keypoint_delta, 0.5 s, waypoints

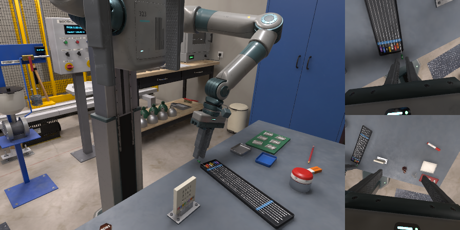R -39 55 328, 0 100 0, -58 0 -81, 128. L 111 453 757, -21 97 -12, -83 -24 -50, 19. Camera 490, 1 36 93, 100 -2 0

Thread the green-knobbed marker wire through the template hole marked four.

R500500500 L497516497504501502496499498
